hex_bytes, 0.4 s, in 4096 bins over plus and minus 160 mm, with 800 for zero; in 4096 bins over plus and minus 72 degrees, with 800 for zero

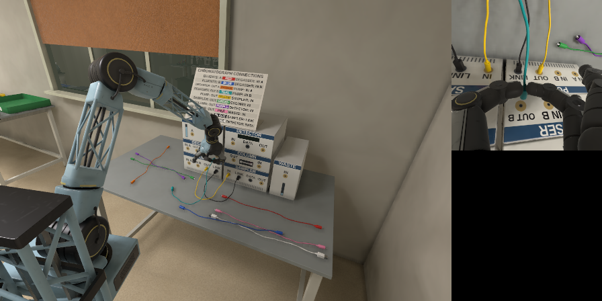R -54 621 1096, -2 91 41, -95 -14 27, 3, tips 0 -18 159, 30 95 176, 0 9 163, -30 95 176. Base. Camera 774, 2 45 89, 100 -4 0

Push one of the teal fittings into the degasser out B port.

7C87EE8027FF8217FDFFF80079484D8007D980C8008A08A08007E180E800800800
